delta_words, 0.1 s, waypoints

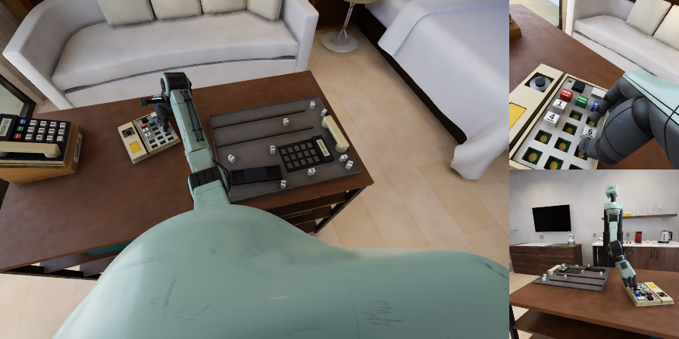R -372 678 597, -21 94 -25, -52 11 85, 18, tips 20 30 149, 20 82 150, 9 53 79, -13 51 72. Base. Head -20 60. Camera 1526, 0 87 49, 100 0 0

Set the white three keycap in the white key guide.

R right 6 up 29 away 2 tipaway 0 open 6t500497500i499504500m499499509r500498507 B500500500 E501500
